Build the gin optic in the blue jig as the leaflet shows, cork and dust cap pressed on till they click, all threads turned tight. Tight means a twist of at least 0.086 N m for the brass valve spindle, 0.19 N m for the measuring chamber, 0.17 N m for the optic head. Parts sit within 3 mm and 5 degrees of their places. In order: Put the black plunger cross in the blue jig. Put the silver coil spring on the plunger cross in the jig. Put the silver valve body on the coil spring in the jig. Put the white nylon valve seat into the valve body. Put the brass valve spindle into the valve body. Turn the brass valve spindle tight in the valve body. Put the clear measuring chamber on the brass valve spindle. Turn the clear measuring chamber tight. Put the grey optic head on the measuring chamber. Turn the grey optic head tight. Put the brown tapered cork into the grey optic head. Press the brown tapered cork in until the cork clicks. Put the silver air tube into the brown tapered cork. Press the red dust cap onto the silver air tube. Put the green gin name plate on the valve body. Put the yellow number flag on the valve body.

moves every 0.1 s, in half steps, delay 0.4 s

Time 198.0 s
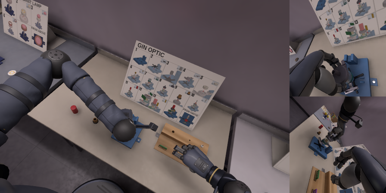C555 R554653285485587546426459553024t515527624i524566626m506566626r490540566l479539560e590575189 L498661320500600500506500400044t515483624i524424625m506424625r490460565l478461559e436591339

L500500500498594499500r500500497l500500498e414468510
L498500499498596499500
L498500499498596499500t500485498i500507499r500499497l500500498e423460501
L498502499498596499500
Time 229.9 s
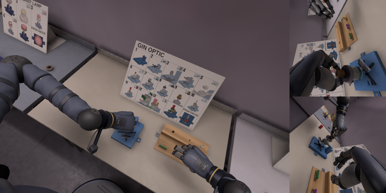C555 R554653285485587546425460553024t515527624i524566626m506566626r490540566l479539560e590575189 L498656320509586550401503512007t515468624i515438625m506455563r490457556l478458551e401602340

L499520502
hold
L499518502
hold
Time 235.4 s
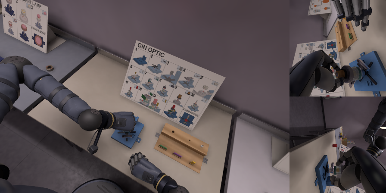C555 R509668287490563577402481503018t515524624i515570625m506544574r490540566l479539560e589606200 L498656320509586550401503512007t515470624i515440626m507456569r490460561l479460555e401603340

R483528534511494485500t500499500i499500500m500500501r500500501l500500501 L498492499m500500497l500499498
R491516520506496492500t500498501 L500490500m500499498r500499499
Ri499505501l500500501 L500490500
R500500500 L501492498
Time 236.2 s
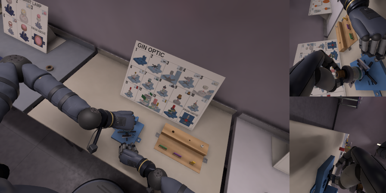C555 R500678301492550586400500491013t515527625i515566625m506544574r490540566l479539560e583618217 L498655320508586550401503512008t515470624i515440626m507455563r490458557l478459551e401602340

R498506510t500503499
R495514520500502500500t500508498i500496499m500500499r500500499l500500499
R494516524t500502500i500498500m500499500r499500500l501500500
R494514524499502502500t500504499i500496499m500500499r500500499l500500499
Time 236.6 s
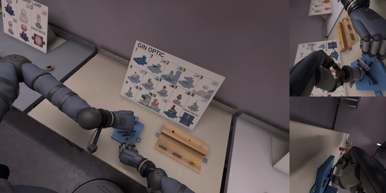C555 R500678301492550586400500491013t515527625i515566625m506544574r490540566l479539560e583618217 L498654320509586550401503512007t516470624i515440626m507455563r490458556l478459551e401601340

R494510519t501509498i501491498m500500497r500500498l500500498
R496508514t500498500i500502500m500500501r500500501l500500501
Rt500502500i500499500m500500501r500500501l500500501
Rt499493502i499505502m500500502
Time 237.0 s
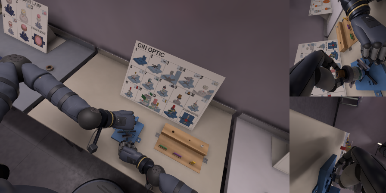C555 R499681306493550586400499492007t515531624i515563625m506543574r490540566l479539559e580621220 L498654320508586550401503512007t516470624i515440626m507455563r490458556l478459551e401601340

Rt500496501
hold
Rt500505500i500496500
Ri501494500
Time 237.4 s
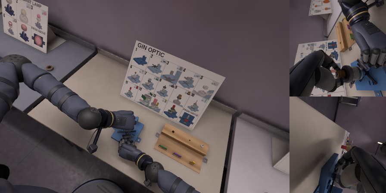C555 R498683308493551586400499492004t515533624i516561625m506543574r490540566l478539560e579622222 L498654320509586550401503512007t516470624i515440626m507455563r490458556l478459551e401601340

Ri501494500
Rt500505500i501494500
Rt500504500i501494500
Rt500504500i501494500
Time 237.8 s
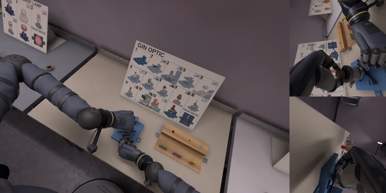C555 R498683308493551586400499492003t515534624i515560626m506543574r490540566l478539560e579622221 L498654320509586550401503512007t516470624i515440626m507455563r490458556l478459551e401601340

Rt500503499i500496499
Rt500505498i500495498m500500498r500500498l501500498
R498500499500502500500i500496498m500500497r500500497
R496500500500506500500t501505498m500500497l501500497
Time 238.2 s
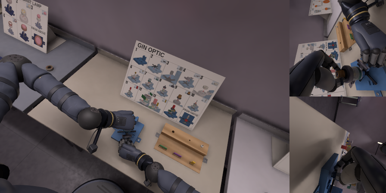C555 R498683307493551586400499492000t515536625i517555627m506543574r490540566l478539560e579622221 L498654320509586550401503513007t516470624i515440626m507455563r490458556l478459551e401601340

R494500499500510500500m500500497r500500497
R489500500500518500500
R487500501500524500500m500500498r500501498l500501499
R482500501500528500500
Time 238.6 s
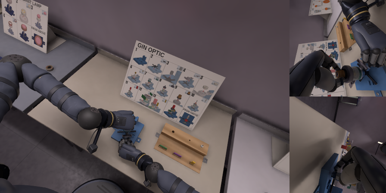C555 R498683308494551586400499494000t515536624i516555626m506543571r490540563l479539557e579623221 L498654320509586550401503512007t516470624i515440626m507455563r490458556l478459551e401601340

R480500500500532500500
R479500502501534498500
R479498504501532498500i500499499m500500499l500500499
R479498504500530500500i500498499
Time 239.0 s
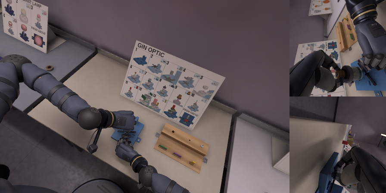C555 R496683308508551586401499510000t515536624i516554626m506544569r490541561l479540556e576628221 L498654319509586550401503513007t515470624i515440626m507455563r490458556l478459551e401601340

R479498504499526502500
R479498504500520500500t501510498
R481498503500514500500
R488500501500508500500
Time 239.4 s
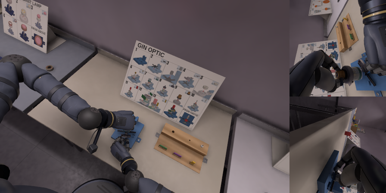C555 R495683308529551581406500534002t514531625i517551624m506544568r490541561l479540555e570636222 L498654319508586550401502513008t515471624i516441626m507455563r490458556l478459551e401601340

hold
hold
R500500500500500500500
hold
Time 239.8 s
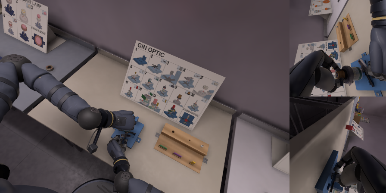C555 R493683309539551577411500545002t514530626i517550624m506544568r490541561l479540555e565641223 L498654320509586550401503513008t515471624i516441626m507455563r490458556l478459551e401601340

hold
hold
hold
R498500499502492501500t501505499
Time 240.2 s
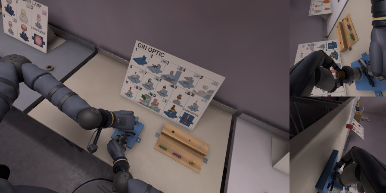C555 R493683308539551577411500546000t514532625i517551624m506544568r490541561l479540555e565641223 L498654319509586550401503513008t515471624i516441626m507455563r490458556l478459551e401601340

R501500498502482501500t500501500
R505500498500472500500t500499500i500501500
R512500497500466500500t500498500i500503500
R516498498499464502500t500497499i499504500
R514498493499464502500t500495499i499508500m500500501r500500501l500500501
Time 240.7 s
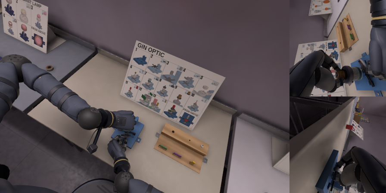C555 R493683308535551579409500540001t514531626i517551624m506544568r490541561l479540555e567640222 L498654319509586550401503513008t515471624i516441626m507455563r490458556l478459551e401601340

R506490481500476500500t501494499i499513501m500500502r500500502l500500502
R500480465499492502500t501496500i499512501m500500502r500499503l501499503
R498464455498500505500t501499500m500500502r500499503l501499503 L498498499
R502450451493504510500i499504501m500500502r500500502
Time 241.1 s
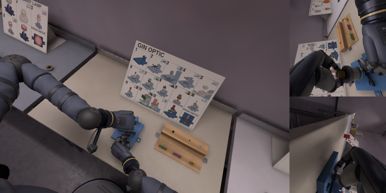C555 R495682308513551585401499516006t514528625i516555624m506544568r490541561l478540555e575630221 L498654320509586550401503512008t516471624i516441626m507455563r490458556l478459551e401601340

R516436446487506518500m500500502r500500502l500500502
R531426441482508525500t500501500m500500502
R549426441480508526500m500500502e544416430
R566434442478508525500m500500502e539402417
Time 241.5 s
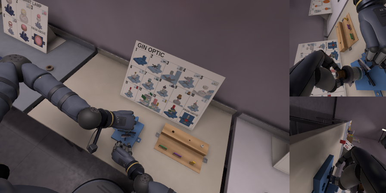C555 R495675299509553584401496513015t515525625i515567625m506544571r490540564l479539558e579625216 L498654320509586550401503512008t516471624i516441626m507455563r490458556l478459551e401601340

R580444448478510525500e527398405
R589456459478512525500 L498494499
R587470473481510522500 Lt503481494i503515494r500499499
R579480485483508519500 L500494500
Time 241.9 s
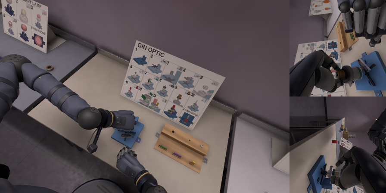C555 R505661286503566575404480521015t515526625i515568626m507543573r490540566l479539559e588609200 L498654320509586550401503512008t516471624i516441626m507455563r490458556l478459551e401601340

R579486494484510517500 L500494500
R592490504480512520500e496432485 L500494500
R604494512477512522500e497446492 L500494500
R604500522476512520500e500468511
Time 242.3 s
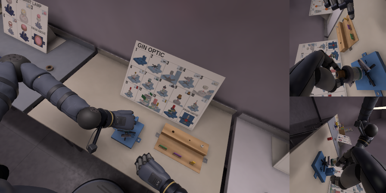C555 R522653278496576565410468531015t515526625i515568626m507543574r490540566l479539560e590589185 L498653319509586550401503512008t516470624i516440626m507455563r490457556l478459551e401601340

R594504531477512516500e503488523
R572506535481510513500e506494527 L500500500
R550504531487508510500e505498528
R524502520494504504500e503504519
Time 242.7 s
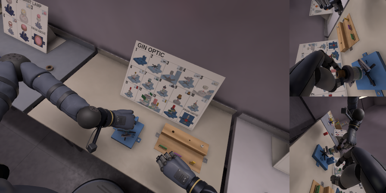C555 R542652280489583554419460544015t515526625i515568626m507543574r490540566l479539560e589578182 L498652320509586550401503512007t517470624i516440626m507455563r490457556l478459551e401600340

Re501502503
hold
hold
hold
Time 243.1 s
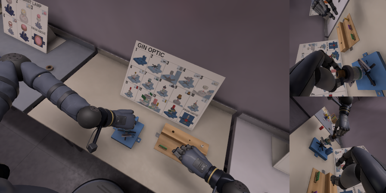C555 R553653286484587546425459552015t515526625i515568626m507543574r490540566l479539560e590578188 L498652320508586550401503512007t517470624i516440626m507455563r490457556l478459551e401600340

hold
hold
hold
hold
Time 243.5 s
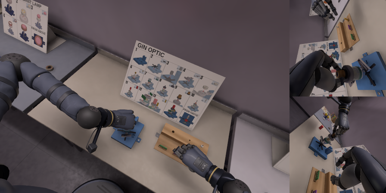C555 R553653286485587546425459552015t515526625i515568626m507543574r490540566l479539560e590578188 L498652319508586550401503512007t517470624i516440626m507455563r490457556l478459551e401600340

R483498488502502496500t500503499i500496499 L500498500500504500500
R464498477504502491500t501506499i501494499m500500498r500501498l500500498 L500498500500508500500
R443500470507504484500t500503499i500497499m500500501r499500500l501500500 L498498499500512500500
R426504469510504478500t500503499i500497499m500500499r500500499l500500499 L496498498500518500500
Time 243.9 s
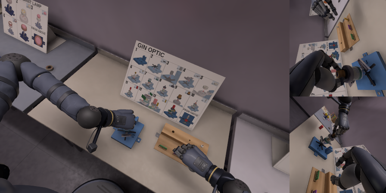C555 R553653286485587546425459552015t515526625i515568626m507543574r490540566l479539560e590578188 L498652320508586550401503512007t517470624i516440626m507455563r490457556l478459551e401600340

R408508474513504475500t500499501i500501501m500500502r500500501l500500501 L498498499500522500500
R399514485513506475500t500502500i500498500m499500500 L500498500500524500500
R396522497512506473500m500500498r500501498l500500498 L501498503500526500500
R398528507512506473500t500499500i499500500m500500501r500500501l500500501e511572593 L501500503500528500500
